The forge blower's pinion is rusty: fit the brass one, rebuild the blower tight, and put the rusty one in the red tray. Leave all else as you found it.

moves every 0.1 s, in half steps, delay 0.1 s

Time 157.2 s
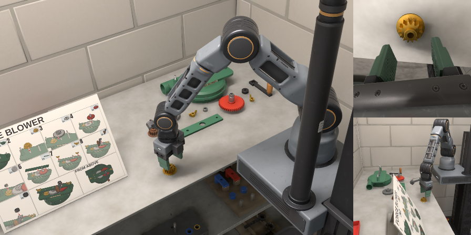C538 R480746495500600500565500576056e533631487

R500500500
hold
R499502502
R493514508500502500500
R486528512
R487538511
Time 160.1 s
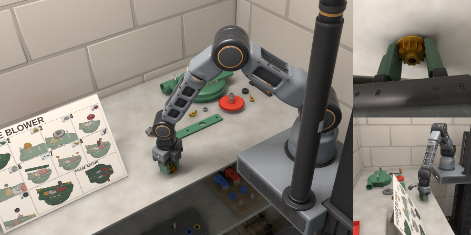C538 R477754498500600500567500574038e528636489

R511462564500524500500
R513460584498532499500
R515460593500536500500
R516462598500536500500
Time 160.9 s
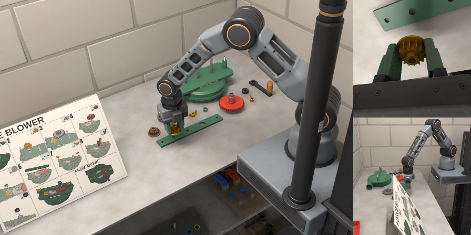C538 R484738535500600500594500533038e539631506

R515466600500538500500
R515468600500538500500
R516470598500538500500
R516472598500538500500
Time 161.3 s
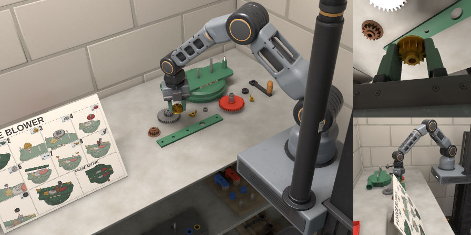C538 R487732556500600499600500505038e542633515

R517472601502538501500
R517474601503538499500
R515476600501538498500
R517478601500538500500
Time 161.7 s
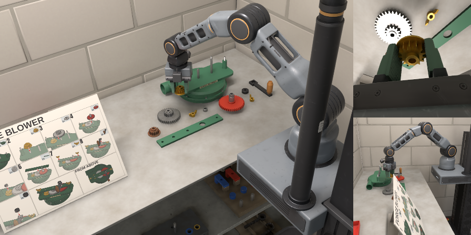C538 R490726578500600500597500477038e544639524

R517482601502538501500
R517488601502538501500
R516496595500536500500
R511508572500528500500
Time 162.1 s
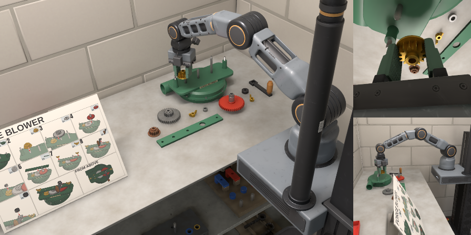C538 R494724599500600499587500451038e545652535

R507518544502518501500
R502514520
R500504507
hold
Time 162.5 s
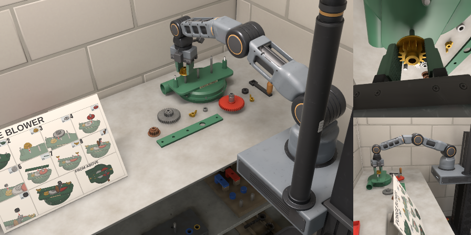C538 R495726606500600500583500444038e545659539

hold
R500506500
R500514500
R500520500
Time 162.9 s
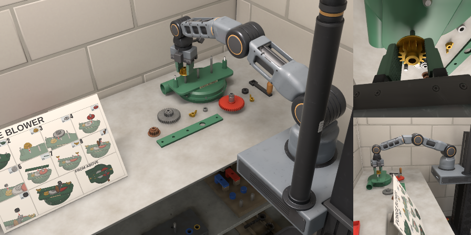C538 R495728606500600500583500444038e544659539

R500524500
R500534500
R500542500
R500540500
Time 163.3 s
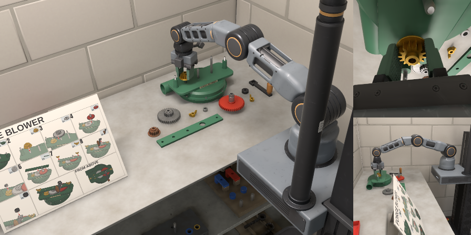C538 R495735605500600500583500444038e544662540

R500532500
R500516500
hold
hold
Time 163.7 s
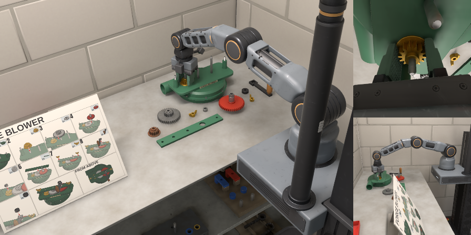C538 R495739605500600500583500444038e543664540

R500502500500500500518
hold
hold
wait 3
R500498500
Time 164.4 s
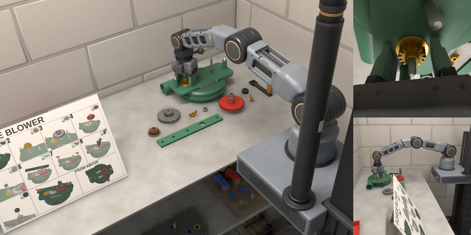C538 R495740605500600500583500444056e543665540

hold
R500486500
R500464500
R498442496
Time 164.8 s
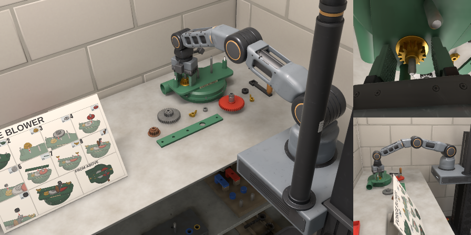C538 R495737605500600500583500444056e544663540

R495426488500496500500
R484430467500490500500
R472450441498482499500
R462484424499478497500
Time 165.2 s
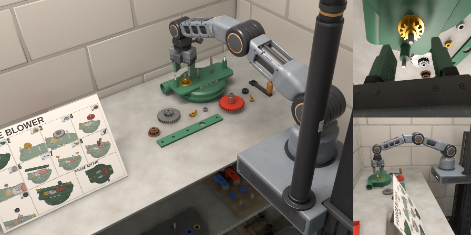C538 R493723601499600500586501448056e544652535

R458514417501474498500
R458536417500474500500
R458548417499474502500
R461558421500476500500
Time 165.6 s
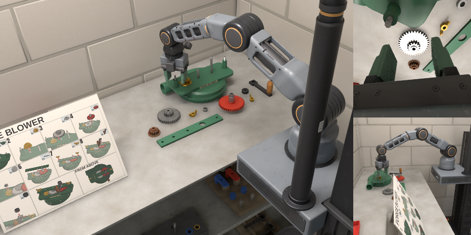C538 R484727583500600500594500465056e539646527

R462562426500478500500
R470558440500482500500
R479548457500486500500
R489532475500492500500
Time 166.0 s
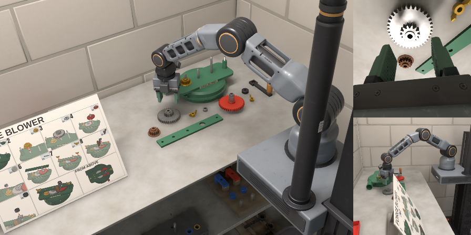C538 R477740569500600501598500480056e534649522

hold
hold
R502500501
hold
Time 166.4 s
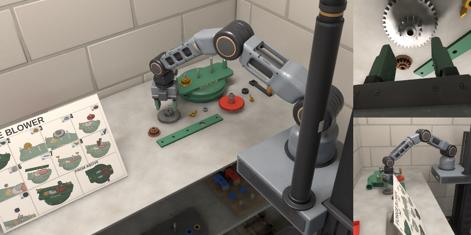C538 R476742567500600501598500482056e533649522

R500508507
R503522518
R504534521497500501500
R502538515
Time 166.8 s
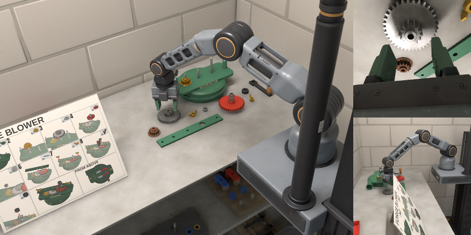C538 R476746569500600500598500482056e533653524

R500536507
R499530502
R500518500
hold
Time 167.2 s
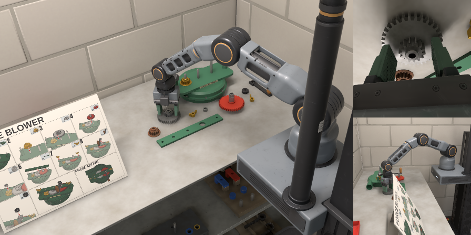C538 R476753570500600499598500482056e532657526

hold
hold
R500500500500500500460
R500500500500500500460
R500500500500500500460
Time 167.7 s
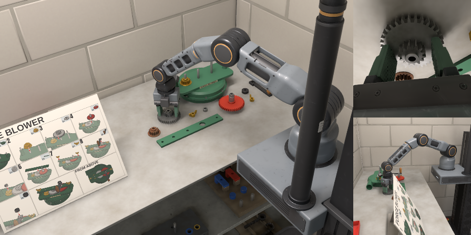C538 R476753570500600499598500482056e532657526

R500500500500500500460
R500500500500500500460
R500500500500500500490
R500500500500500500490
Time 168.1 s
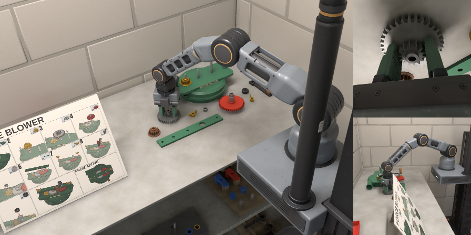C538 R476753570500600499598500482038e532657526

R500500500500500500490
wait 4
R500480500
R502456501
R505424508
R510402515
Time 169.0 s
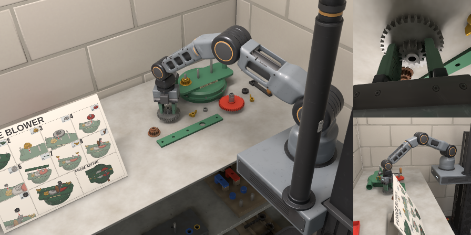C538 R477745571500600499598500482038e533652525

R519396527
R529400538
R541414552
R550428565500498500500
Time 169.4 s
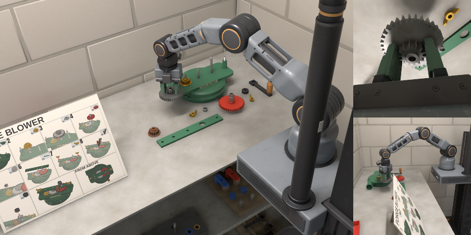C538 R482726578500600499598500482038e540644525

R556446575
R560460580
R562476583503498499500
R562490583
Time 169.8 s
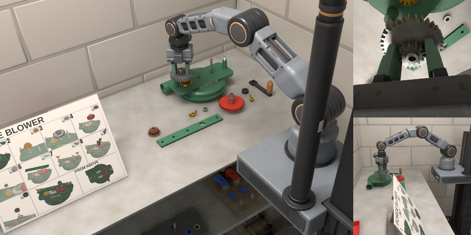C538 R495717595500600500599500484038e546645532

R561504581500498500500
R559514577
R544520559
R527522537
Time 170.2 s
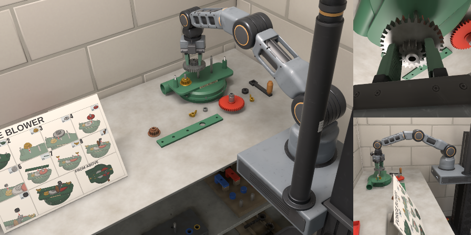C538 R507721611500600499599500485038e551654541

R512512514
hold
hold
R500494500
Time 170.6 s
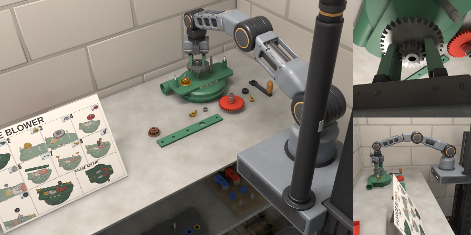C538 R509723613500600500599500485038e551655542

hold
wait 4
R501494498
hold
hold
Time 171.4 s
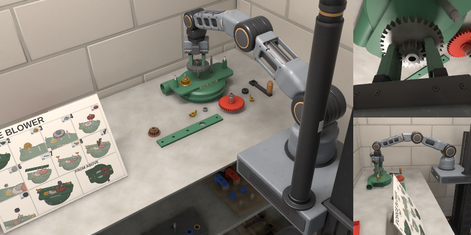C538 R508723613500600500599500485038e551655542

hold
R500502500
R501508498
R501512498
R500512500
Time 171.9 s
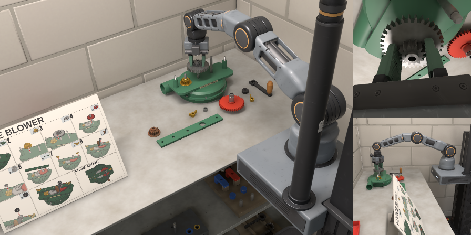C538 R509724613500600500599500485038e551656542

R500516500
R500522500
R501522498
R501516498
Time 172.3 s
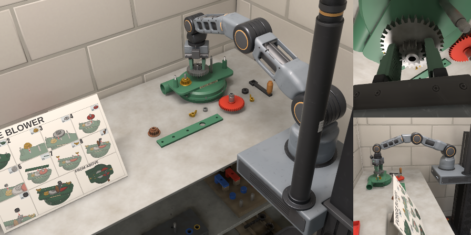C538 R508729613500600500599500485038e551658543

R501506498
hold
hold
R500496500
R500500500
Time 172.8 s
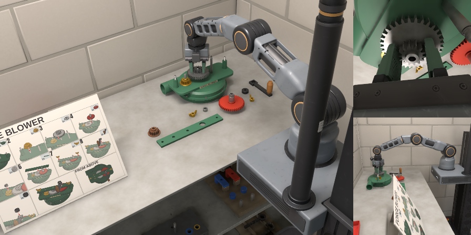C538 R509731613500600500599500485038e551659543

R500504500
R500506500
R501504498
R501504498
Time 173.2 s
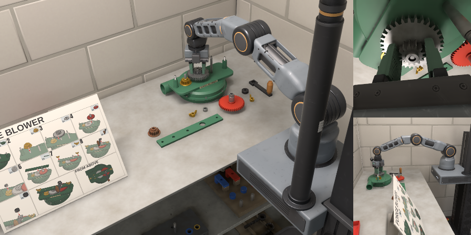C538 R508733613500600500599500485038e550660543

R500504500
R500506500
R500504500
R501502498
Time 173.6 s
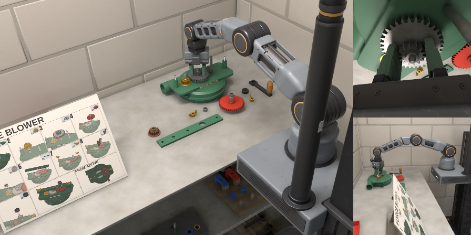C538 R508735613500600500599500485038e550661544

hold
hold
hold
R500500500500498500518
hold
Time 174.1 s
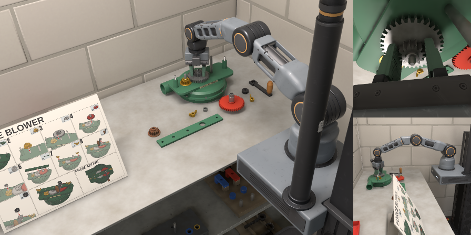C538 R509736613500600500599500485038e550661544

hold
hold
hold
hold
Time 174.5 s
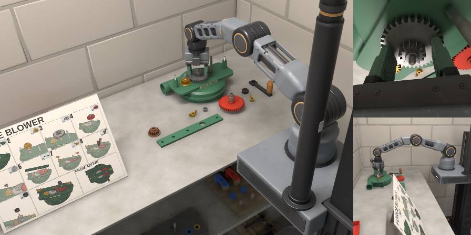C538 R508736613500600500599500486056e550661544

R500488500
R501462498
R513448487500494500488
R533450464500482500500
R555468442500472500500
